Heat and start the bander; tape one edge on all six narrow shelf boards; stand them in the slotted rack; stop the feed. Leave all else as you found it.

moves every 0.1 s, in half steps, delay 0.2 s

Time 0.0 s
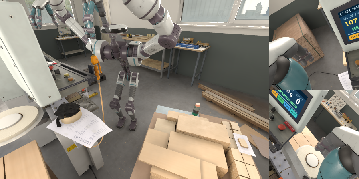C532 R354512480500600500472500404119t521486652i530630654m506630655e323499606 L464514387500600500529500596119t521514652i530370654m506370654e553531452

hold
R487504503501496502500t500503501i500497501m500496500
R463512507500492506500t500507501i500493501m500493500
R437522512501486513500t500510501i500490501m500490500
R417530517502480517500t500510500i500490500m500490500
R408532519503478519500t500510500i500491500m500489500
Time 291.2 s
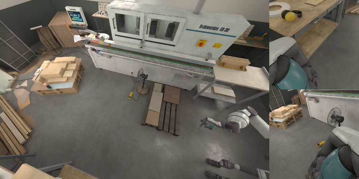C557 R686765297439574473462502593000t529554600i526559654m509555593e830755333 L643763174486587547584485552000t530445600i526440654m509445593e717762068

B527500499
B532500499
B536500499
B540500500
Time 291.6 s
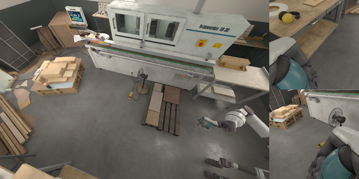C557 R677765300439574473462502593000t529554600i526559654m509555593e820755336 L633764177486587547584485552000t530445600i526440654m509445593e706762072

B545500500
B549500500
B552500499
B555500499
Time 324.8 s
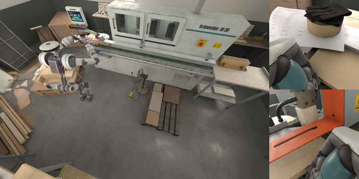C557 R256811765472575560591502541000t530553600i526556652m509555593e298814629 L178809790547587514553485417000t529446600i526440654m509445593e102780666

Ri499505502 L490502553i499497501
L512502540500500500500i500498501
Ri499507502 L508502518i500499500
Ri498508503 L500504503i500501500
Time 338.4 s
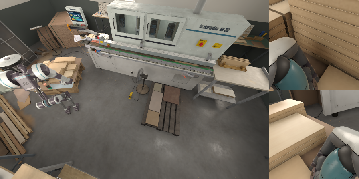C557 R073959614450574544568502574000t530555600i525564655m509555593e171862531 L000957607537587532583485446000t530446600i525435655m509445593e000830497

R466504490 L537508501i502512497e495504485
R467506492499498501500i502487496 L536510502i503517495e498508487
Ri503483495 L531512504i503521494e503508494
Ri503479494 Li504523494e506504500
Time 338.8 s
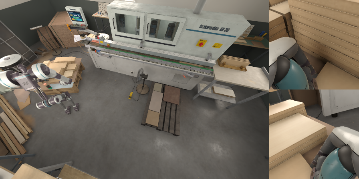C557 R071958613451574545568501573000t530555600i524573657m509555593e169863530 L000956606536587533583486446000t530446600i523425657m509445593e000830495

Ri504478493
Ri504477493 L534510507i504523493
Ri504476492 Li504526491
Ri504474492 Li505528491
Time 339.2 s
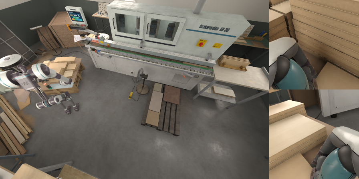C557 R071959613451574546569501572000t530555600i524572657m509555593e168863530 L000956606536587533583486447000t530446600i524427657m509445593e000830494

Ri505473491 Li505529490
R473504494i505472490 L534508507i505531489
R473488492i503473490 L536492508i501529489
R470466492i500475491 L536474505
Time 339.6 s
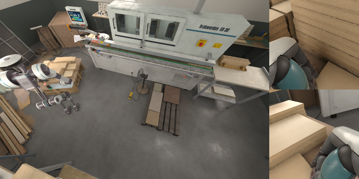C557 R072959613452575546569501572000t530555600i529570657m509555593e169863530 L000957605535588533584486447000t530446600i528428657m509445593e000830494

R474440487i504471488e524496506 L533448500i505528490
R474416484i504473490e533494508 L532424497i506530489
R474400484i505473489e537492507 L534406495i506532488
R472392486i505472488e534494507 L535396500i506532487
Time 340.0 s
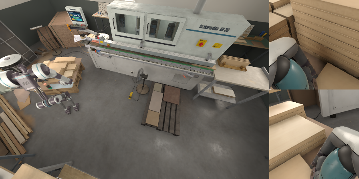C557 R072952612452575545569501572000t530555600i525566655m509555593e175862531 L000950604535588532584486447000t530446600i524429657m509445593e000828483

R475386491i506471488e533492511 L538392502i507533486
R481386497499494504500i506470487e535488515 L545396503501504496500i507534485
R495388509499490504500i506470486e544482523 L563398508503502494500i507535485
R511396521502488504500i506470486e555474531 L580402510503498494500
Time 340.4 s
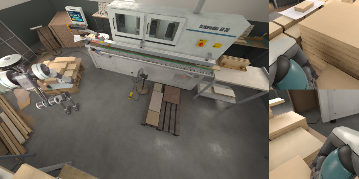C557 R073931610452575545569501572000t530555600i525565655m509555593e185860532 L000929602535588532584486447000t530446600i524432656m509445593e000820469

R524404533502486504500i507469485e564468539 L597410512503496494500i507536484
R530408541500484506500i507468485e570460542 L606416514503494494500i507536483
R533412544499482504500e570456542 L610424513503494494500i508536483
R532418539499482504500i507467484e566454540 L607426513501496496500i508536482
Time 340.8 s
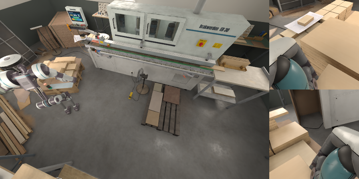C557 R081912616450575542565501576000t530555600i525565655m509555593e200853539 L000909602533588535587486452000t530446600i525434655m509445593e000816462

R520432529500484503500i507466484e550460534 L596438513501498496500i508536482
R505448518502488504500e532470524 L580454513503500494500i508536482
R488468505i507465483 L562476512
R474486496499492504500
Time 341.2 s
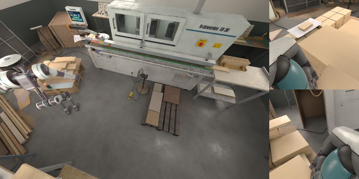C557 R093897625447575538560501580000t530555600i525566655m509555593e213844545 L000895603530588537590487459000t530446600i525435655m509445593e000815461

Li508536482
hold
Ri508464482 L539498511501506496500
hold
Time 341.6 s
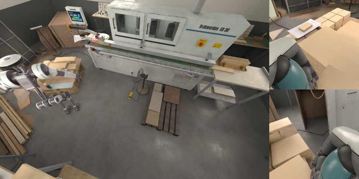C557 R094895627446575538558501581000t530555600i525566655m509555593e215843546 L000893603530588537590486459000t530446600i525435655m509445593e000815461

Li508537481
B501498498
B504495495
B508491491
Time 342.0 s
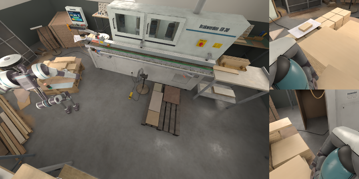C557 R094895627446575538559501581000t530555600i525565655m509555593e215843546 L000893603530588537590486459000t530446600i525435655m509445593e000815461

B512486486
R470498492i508464482 Li508537481 B516482482
B519478478
B522474474
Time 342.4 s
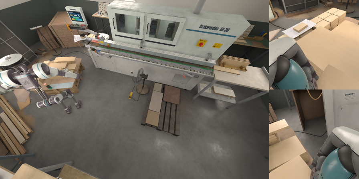C557 R102895632447575539561501579000t530555600i525565655m509555593e221843549 L000893612531588536589486457000t530446600i525435655m509445593e000815473

Li508538480 B525471471
L542498511 B527468468
B529465466
B531463463
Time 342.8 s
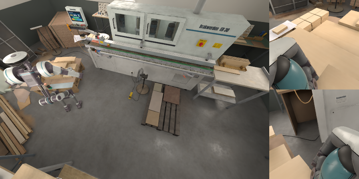C557 R122895647450575543567501574000t530555600i525565655m509555593e236843554 L008893635534588533586486450000t530446600i525435655m509445593e000815499

B532461461
Ri508463481 B533460460
B534459459
B534458459
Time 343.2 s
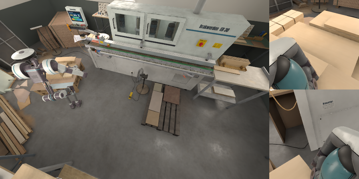C557 R157895666456575549575501566000t530555600i525565655m509555593e256843560 L042893668538588529579486440000t530446600i525435655m509445593e000815533

B534458459
B534459460
B533461460
B531462462
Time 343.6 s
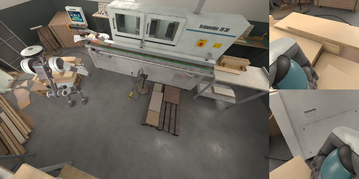C557 R189895678461575553582501558000t530555600i525565655m509555593e279843563 L074893693540588525572486432000t530446600i525435655m509445593e017815568

B530464464
B528466467
B526469469
B523473473
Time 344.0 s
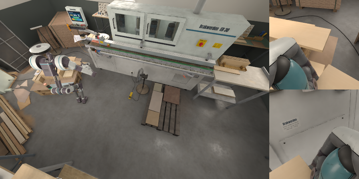C557 R222895688467575557588501548000t530555600i525565655m509555593e299843564 L110893715543588520564486425000t530446600i525435655m509445593e039815596

B520477476
B517480480
B514484484
Ri508462480 B510488488
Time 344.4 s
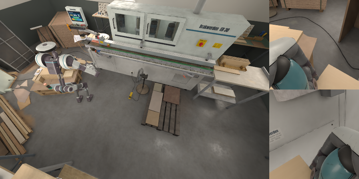C557 R247896693472575559591502542000t530555600i525565655m509555593e312843563 L137893728544588517558486420000t530446600i525435655m509445593e056815613

B506493492
hold
hold
hold
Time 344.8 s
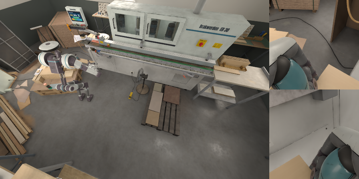C557 R257896694473575560592502539000t530555600i525565655m509555593e317843562 L148893733544588515556486418000t530446600i525435655m509445593e062815619

hold
hold
R469470507502498504500 L539472489500508494500
R469438507502500504500 L536442492500510494500
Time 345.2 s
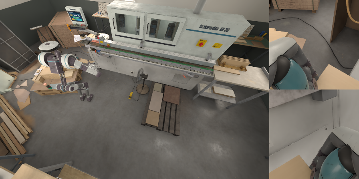C557 R256895694474575560592501539000t530555600i525565655m509555593e317843562 L147893732545588516556486418000t530446600i525435655m509445593e061815619

R468408509e501492525 L537410495500510494500e485468514
R469394510i508462480e509486532 L536398492e485464516
R471386511e509482535 L539388492e487462518
R469384510i508462479e506484538 L539386492e490464518
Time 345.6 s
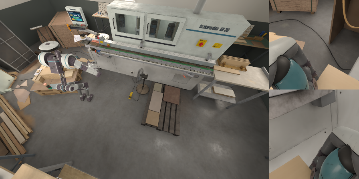C557 R256883694475575561593501536000t530555600i525564655m509555593e319841565 L148880733545588515554486417000t530446600i525436655m509445593e057809620

R469384510e504484541 L539384492e493466520
R469384510e501486544 L539386492e495466520
R469384510e497484548 L539388492e498468523
R469384510e496484553 L539388492e500468524
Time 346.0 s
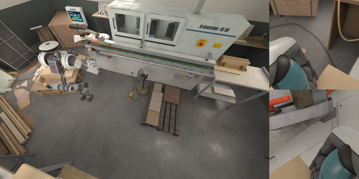C557 R257860695475575561593502536000t530555600i525563655m509555593e322836570 L148857734545588515554486417000t530446600i525435655m509445593e054800623

R471384509e495484557 L539386492e503468524
R471384509e490482561 L539384492e506468527
R474384511e488480564 L542386492e509470529
R475386515e488476567 L544386493e513470533
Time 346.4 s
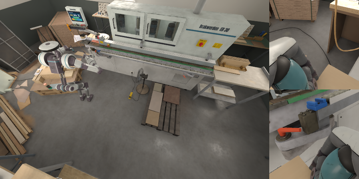C557 R257837696475575561593502536000t530555600i525563655m509555593e324832579 L148835735545588515554486417000t530446600i525435655m509445593e052792626

R483388519e489472569 L548388495498506496500e522472539
R487392526500492503500e492466568 L552392501498504496500e529476545
R498406547e492466566 L562406521e545482557
R507424570503490503500e490466561 L570426544e560488568
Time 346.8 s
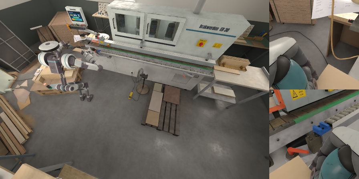C557 R258814698475575561593502536000t530555600i525563655m509555593e324825591 L150812736545588515555486418000t530446600i525434655m509445593e054785632

R511460593e489476552 L576460568500506497500e575498573
R511490604e483484546 L577490585e584506571
R511506610e478490542 L579506592e588508566
R511508610e475490542 L579510592e591504563
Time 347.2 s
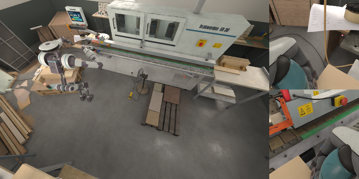C557 R266801712474575561593502538000t530555600i525563655m509555593e324818600 L156799748545588515556485418000t530446600i525434655m509445593e067783645

R510508609e473488545 L579508592e592500559
R508512607e468488547 L576510592e595498556
R507516609e467488548 L573512595e598494553
R507518609e464490549 L569518594e598492550
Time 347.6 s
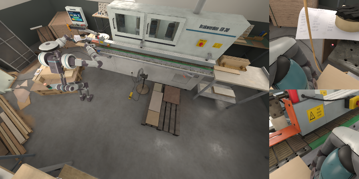C557 R274803733474575560593502538000t530555600i525563655m509555593e321815608 L165801770545588514555485418000t530446600i525435655m509445593e084782657

R505520599i508464480e464490546 L564520584e593492543
R500518584e467492540 L558518571e584492535
R492520563e472496531 L549518550i508538480
R488520543 L537516533i508537479
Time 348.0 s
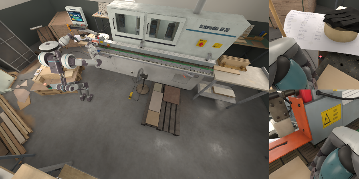C557 R282807753473575560592502538000t530555600i526559653m509555593e316812615 L171806790546588514555484418000t530446600i525437655m509445593e101779666

R494514522i507468482 L505510521
R502506507501496501500 L477498514i507533481
R503500500 L475472501i507529481
R503498497i506475483 L488450486
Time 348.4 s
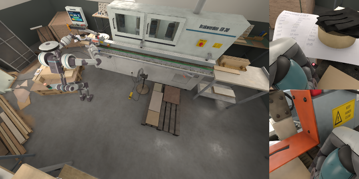C557 R285811760472575561592502539000t530553600i527552651m509555593e315812616 L171809798546588514554485417000t529446600i528451649m509445593e105779667

Rt500503499i505480487 L517458454t500498499i502510494e467496489
R503500500i504483489 L545482423i499493505e461512484
Rt500502500i503488491 L566502406i497488507e468524482
R500500500i503487491 L570508407i498491504e479526484
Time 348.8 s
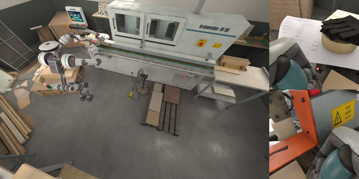C557 R286811760471574560592503540000t530551601i529543646m509555593e316812616 L171801792547587515553485417000t529449601i529457646m509445593e099778665

Ri503490493 L578514414i499496501e495526490
Ri502494496 L580524424t501498499i500498501e508528494
Ri501497498 L571532451i500498501e521524500
Ri501498499 L560538484e532516507
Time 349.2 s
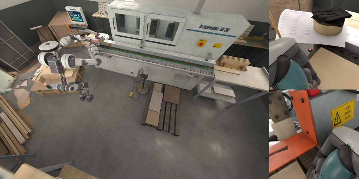C557 R286811760471574560592503540000t529551601i529541644m509555593e316812616 L186803774547587515553486417000t529448601i527444652m509445593e097784663

Ri500501501 L545526527t500498499i499498501
Ri499502502 L536510562
Ri499504502 L528502574
Rt500502500i499506503 L523504567
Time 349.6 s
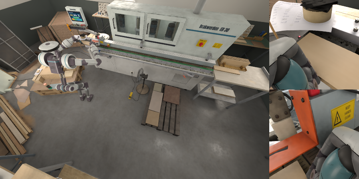C557 R286811760471574560592503540000t529552601i529544646m509555593e316812616 L197809773547587514553485417000t530446600i526441653m509445593e106785666

Rt500502499i498507503 L512502543
R497502497i499503502 L504504525
R491502471i499500500 L495506512i499496501
R482502446e521512468 L490504508
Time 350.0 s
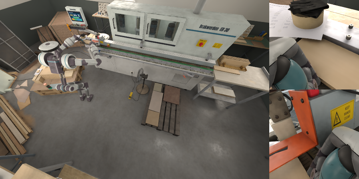C557 R286811760471574561592503540000t529554600i527554651m509555593e316812616 L202809784547587513553484417000t529447600i526444652m509445593e115783668

R455500460i500499500e501512487 L485504511i499494502
R428502497i499502501e470508521 L475504513
R409504539i500502501e442504553 L447504523i499494502
R406508563i500502501e427498566 L417504533i499493502e459492492
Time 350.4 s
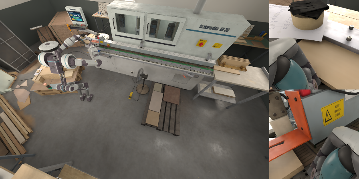C557 R280810752471574561592503540000t529554600i527555652m509555593e315815613 L200809784547587514553485416000t529447601i527445652m509445593e114783668

R404506567e422492569 L398502535i499492503e450490490
R410504561e424490561 L391500534e448490486
R434504543e444492541 L391500528i498491503e450494484
R463504523i499502501 L404500526i498490503e458494487
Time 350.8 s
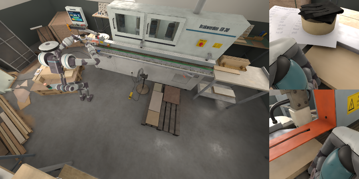C557 R260811763471574560591503540000t529554600i526559653m509555593e300814627 L184809789547587514553485416000t529447600i527444652m509445593e105781666

R489502512i499505502 L445502540e497488503
L490506553
Ri499506502 L511506542
Li499497501
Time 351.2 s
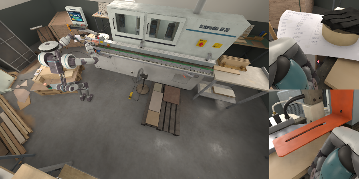C557 R253811766471574560592503540000t529554600i526556652m509555593e296814630 L169808796548587514553484416000t529445600i525436655m509445593e104779667

Li500498501
Ri498509503
R503504508i498509503 Li500499500
Ri498510503 Li500501500
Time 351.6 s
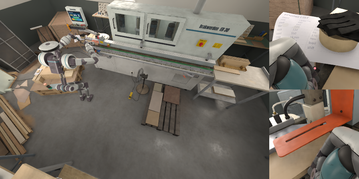C557 R253811767471574560592503540000t529554600i526556652m509555593e296814630 L170808799547587514553485417000t529445600i525436655m509445593e106778668

L515506498
Ri498511503 L541506491i500501500
Ri498512503 L567506482
L581506479i500501499
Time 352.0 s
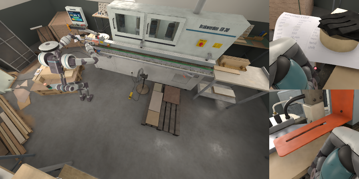C557 R253811766471574560591503540000t529554600i526557653m509555593e296814630 L172808799547587514553485417000t529445600i526438654m509445593e107779668

L601508475e536504508
Ri498512503 L610508473e543502509
L609506472i501507498e546504509
L609508472i501508498e549504509
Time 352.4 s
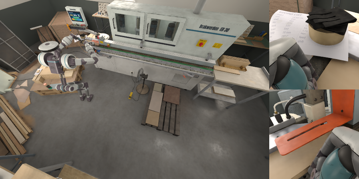C557 R252811766471575560591503540000t529553600i526557653m509555593e296814630 L185808794547587515554485417000t529445600i525435655m509445593e113779669

Ri498513504 L602506473
L595506475i501508497
Ri498514504 L566506468
L525500455i501508497
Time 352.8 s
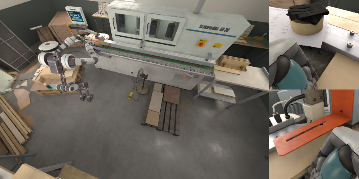C557 R253811766471575560591503540000t529553600i526558653m509555593e296814630 L205808788547587515554485417000t529445600i525436655m509445593e122780671

L482494436i501506498
L453486420i500503499e409518475
R499500499 L440486414i500499501e399514468
R496494475 L432486414e399512466
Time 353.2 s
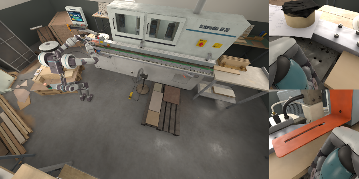C557 R254811766471574560592503540000t529554600i526558653m509555593e297814629 L208807777547587515553486417000t529445600i526443653m509445593e113784668

R496490445i498511503 L428484419i500501500e405510463
R493484415i500501500 L422482419i500499500e403506458
R492476398i500495499 L419474419e404498454
R493476391i501492498 L416478419e407496451
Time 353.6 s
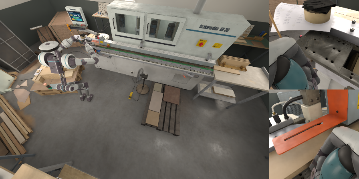C557 R252810759471574560592503540000t529554600i524571657m509555593e300816625 L194804760547587515554486417000t529446600i526441653m509445593e092787660

R494478393i501494498 L417474425497500500500i500499500e411492449
R497482393i501495498 L417474428497498500500e414486449
R500478395 L416464432497496500500e415478448
R502468397499496499500i500498500 L414456434497494500500
